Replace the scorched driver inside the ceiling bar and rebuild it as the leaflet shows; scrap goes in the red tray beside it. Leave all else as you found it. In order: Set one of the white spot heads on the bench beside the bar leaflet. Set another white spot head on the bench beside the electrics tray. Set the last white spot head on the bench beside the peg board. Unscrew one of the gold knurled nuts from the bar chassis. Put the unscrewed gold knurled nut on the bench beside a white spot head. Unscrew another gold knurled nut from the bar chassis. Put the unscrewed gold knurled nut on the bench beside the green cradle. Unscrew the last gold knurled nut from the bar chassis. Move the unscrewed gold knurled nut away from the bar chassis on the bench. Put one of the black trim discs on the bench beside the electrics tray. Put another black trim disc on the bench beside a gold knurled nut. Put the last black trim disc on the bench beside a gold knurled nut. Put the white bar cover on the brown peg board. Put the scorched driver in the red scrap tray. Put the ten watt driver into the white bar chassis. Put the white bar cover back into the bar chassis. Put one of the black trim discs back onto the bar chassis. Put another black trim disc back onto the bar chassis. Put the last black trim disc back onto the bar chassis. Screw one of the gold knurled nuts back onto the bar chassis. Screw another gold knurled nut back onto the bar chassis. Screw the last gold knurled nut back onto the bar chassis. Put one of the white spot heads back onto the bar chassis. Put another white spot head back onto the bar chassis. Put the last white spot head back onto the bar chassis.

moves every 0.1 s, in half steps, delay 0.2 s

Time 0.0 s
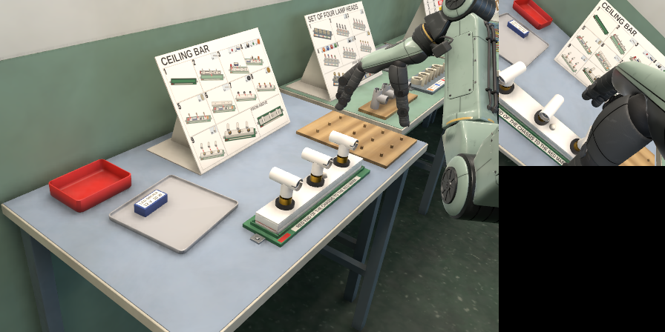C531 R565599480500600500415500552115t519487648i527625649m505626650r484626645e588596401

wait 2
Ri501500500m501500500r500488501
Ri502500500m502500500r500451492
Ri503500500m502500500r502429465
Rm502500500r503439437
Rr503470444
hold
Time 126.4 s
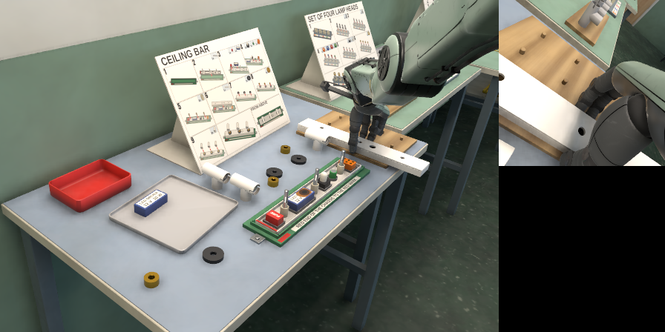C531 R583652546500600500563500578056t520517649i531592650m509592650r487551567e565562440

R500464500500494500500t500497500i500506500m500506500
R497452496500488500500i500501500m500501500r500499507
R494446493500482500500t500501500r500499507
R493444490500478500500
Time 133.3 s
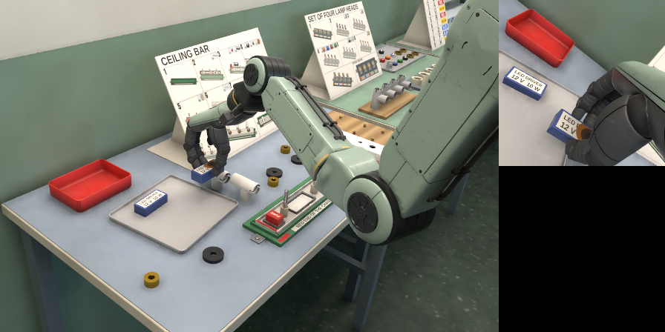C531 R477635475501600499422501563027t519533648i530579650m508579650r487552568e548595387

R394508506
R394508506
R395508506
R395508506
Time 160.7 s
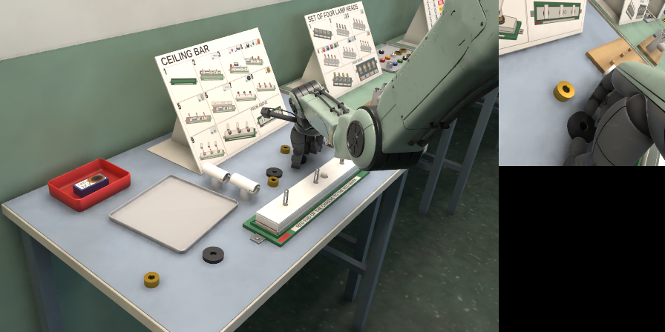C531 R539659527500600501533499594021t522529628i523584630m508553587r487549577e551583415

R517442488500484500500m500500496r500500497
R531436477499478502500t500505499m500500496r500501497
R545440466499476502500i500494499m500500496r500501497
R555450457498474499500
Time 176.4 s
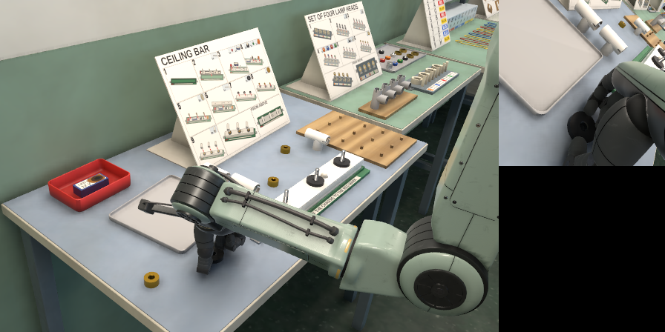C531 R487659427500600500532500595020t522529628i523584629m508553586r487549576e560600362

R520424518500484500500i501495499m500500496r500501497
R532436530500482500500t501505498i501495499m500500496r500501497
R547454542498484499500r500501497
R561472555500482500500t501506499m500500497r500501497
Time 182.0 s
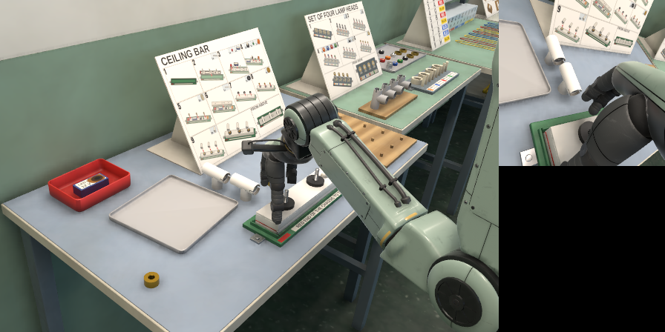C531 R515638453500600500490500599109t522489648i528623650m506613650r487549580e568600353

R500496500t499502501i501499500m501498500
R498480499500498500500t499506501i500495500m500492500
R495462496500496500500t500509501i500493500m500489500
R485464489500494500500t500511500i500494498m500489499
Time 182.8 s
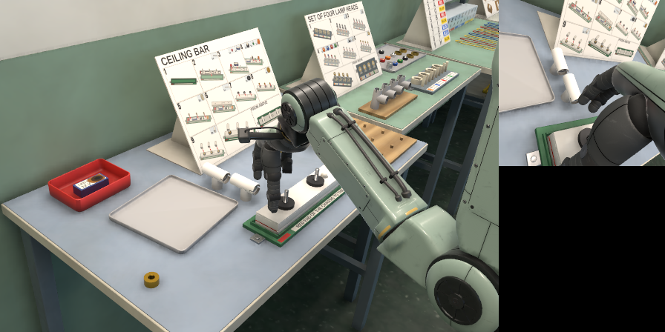C531 R510631449500600500484500599090t520501649i530612650m508609650r487549580e568600354

R428524442498484499500t500509500i500489500m500489500
R428526442497482501500t500511500i500489500m500489500
R426526441499482502500t500511500i500490500m500489500
R428526442499484502500t500511500i500490500m500495500
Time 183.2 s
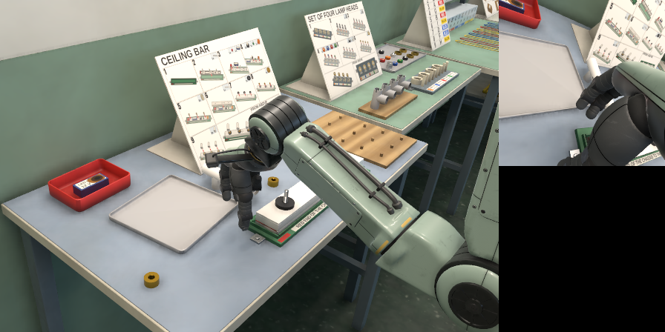C531 R495636436501600501473500596070t520509649i530600650m508596650r487549580e571600354

R427526439499482502500t500510500i500495500m500496500
R426524441499482502500t500508500i500494500
R427524444497484501500t500501500i500498500m500497500
R430524446497484501500m500499500
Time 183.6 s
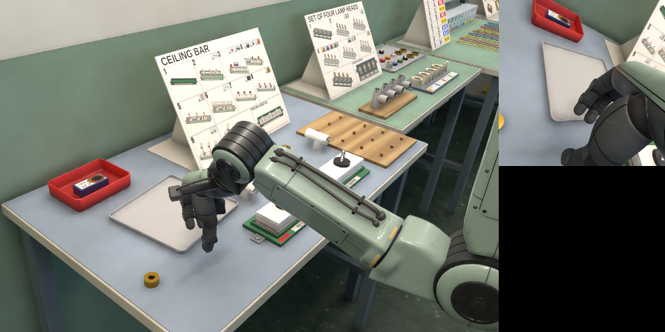C531 R479642423501600501460499592048t520522649i530590650m508588650r487549580e570600357

R436522448498484504500t500501500i500499500
R449518458499488502500t500503500i500497500m500500499
R462512469497492501500t500508499i500496499m500498499r500500498
R479506484497494501500t500501500i501500500m500501500r500499500
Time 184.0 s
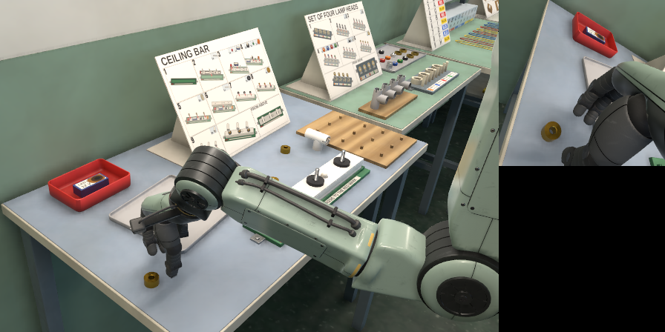C531 R464647411501600501450500586044t520523649i530587650m508586650r487549580e565600360

Rt499500500r500500501
Ri500502500r500500501
Rt500499500
R500502500t500502500i500497500m500498500
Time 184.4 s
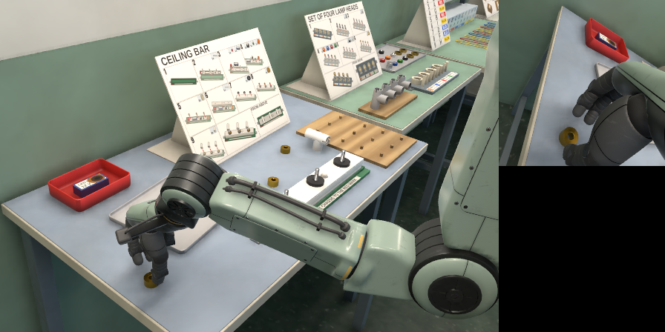C531 R460648408501600500447500585041t520526649i531586650m508586650r487548580e562600361

R500518500t500505500i500496500m500495500
R499532502i500496500
R499528502t500504500i500495500m500495500
R500518500t500504500i500495500m500495500
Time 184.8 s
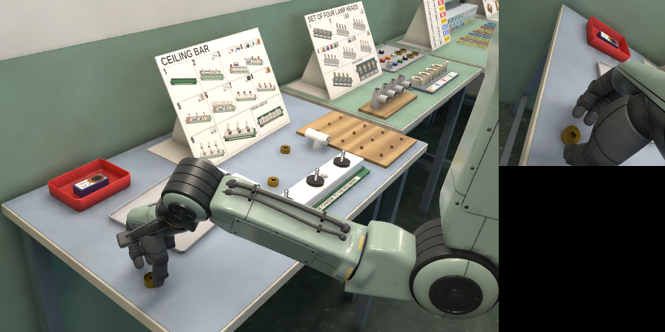C531 R460651408501600500447500585035t519529649i531583650m508583650r487548580e562600361

Rt500504500i500495500m500495500
R503504499t500504500i500495500m500495500
Rt500504500i500495500m500495500
R500500500t500504500i500495500m500495500
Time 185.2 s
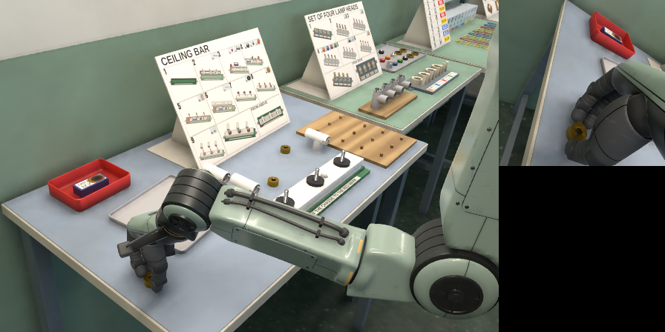C531 R460654408500600500447500585025t520533649i531578650m508577650r487548580e562600361

Rt500505500i500495500m500495500
Rt500503499i500499499m500499499
Rt501508497i499497498m500498498r500500497
Rt501513496i499496498m500496497r500500496
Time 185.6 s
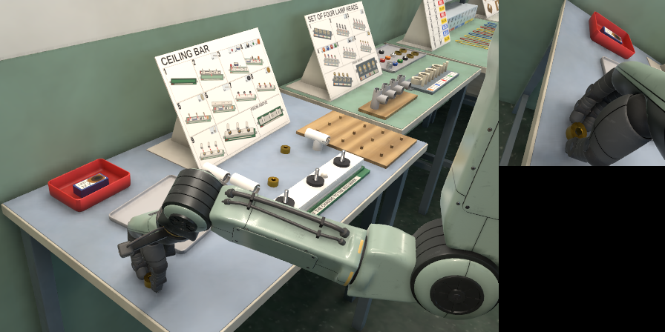C531 R460654408500600500447500585019t520535649i531573650m508573650r487548580e563600361

Ri499495499m500495498
Ri499494499r500500496
hold
Ri499494498m500494498r500500497
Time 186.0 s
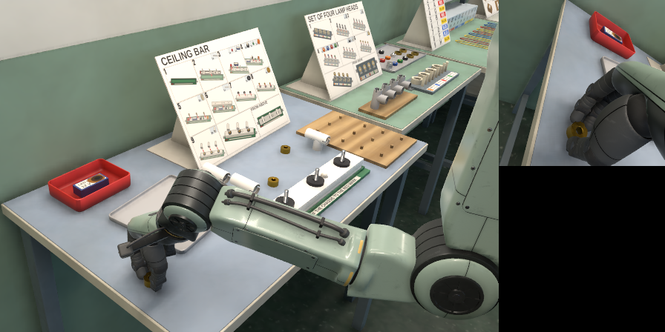C531 R460654408500600500447500585018t520537648i531574650m508574649r487548576e563600361

R502498501r500501497
R508484506
R517468515r500501497
R537464530
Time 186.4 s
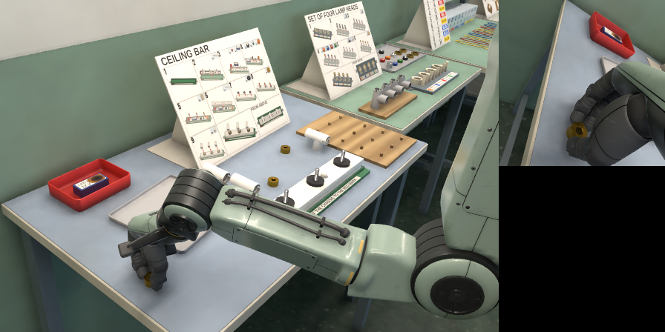C531 R460653408500600500447500585018t520537648i531573650m508574650r487549572e563600361

R558468547r500501497
R570474557
R575476561
R577478562r500501499
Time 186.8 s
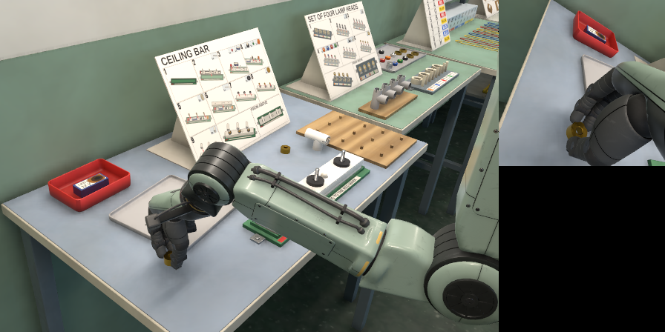C531 R468647415500600500447500585018t520537648i531573650m508574650r487550569e567600359

R577478562
R577478562
R575476561
R574476563
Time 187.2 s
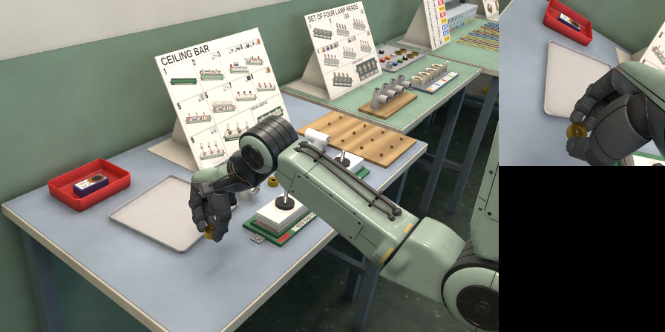C531 R485642428500600499446500584018t520537648i531573650m508574650r487551568e572599353

R576478564
R577478562
R575478561
R571478560
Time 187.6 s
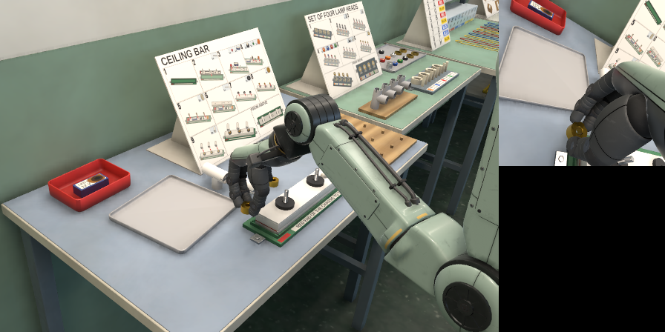C531 R504636444500600500446500584018t520537648i531573650m508574650r487551567e570599351

R565480555
R551490542
R534500527
R516502514
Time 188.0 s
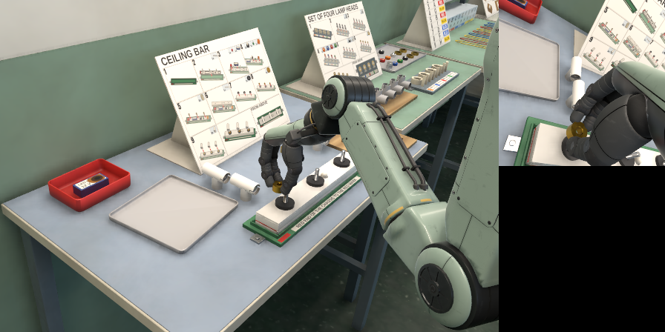C531 R520632457500600500447500585018t520537648i531573650m508574650r487551567e565600355

hold
hold
hold
R501508498
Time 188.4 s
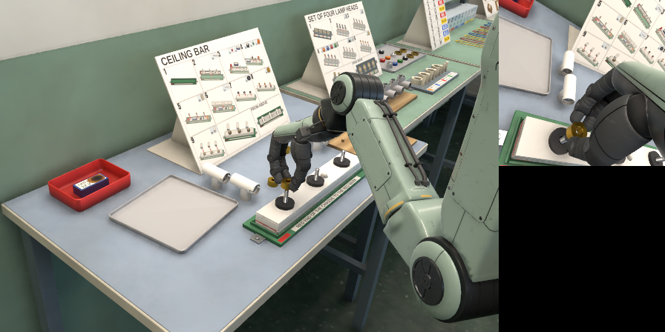C531 R523632460500600500447500585018t520537648i531573650m508574650r487551567e564600357

R501516498t502511497
R501522498
R500524500
R500528500
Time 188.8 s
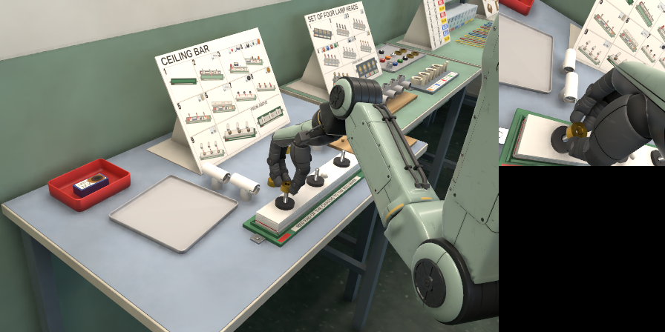C531 R523634459500600500447500585018t520537648i531573650m508574650r487551567e564600357

R500528500
R500516500
R501504498
hold
